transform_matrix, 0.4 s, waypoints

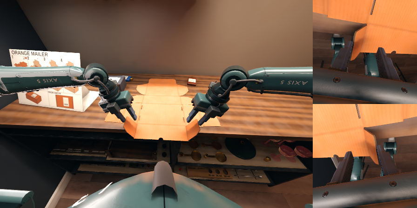R 404 -141 980, 1 29 -96, 0 -96 -29, 44. L 406 137 979, 0 -31 -95, 1 -95 31, 45. Base. Head 3 42. Camera 111 4 1330, 74 4 -67, 5 -100 0
right matrix: 1.000 0.004 0.009 0.404 0.001 -0.956 0.294 -0.141 0.010 -0.294 -0.956 0.980; gripper: 0.044
left matrix: 1.000 0.006 0.002 0.406 0.007 -0.951 -0.308 0.137 0.000 0.308 -0.951 0.979; gripper: 0.045
base: 0.000 0.000 0.000
head: 0.051 0.733

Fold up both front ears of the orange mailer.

right matrix: 1.000 0.002 0.010 0.404 -0.003 -0.872 0.490 -0.096 0.010 -0.490 -0.872 0.988
left matrix: 1.000 0.004 0.000 0.405 0.003 -0.862 -0.506 0.091 -0.002 0.506 -0.862 0.986; gripper: 0.044
head: 0.051 0.730
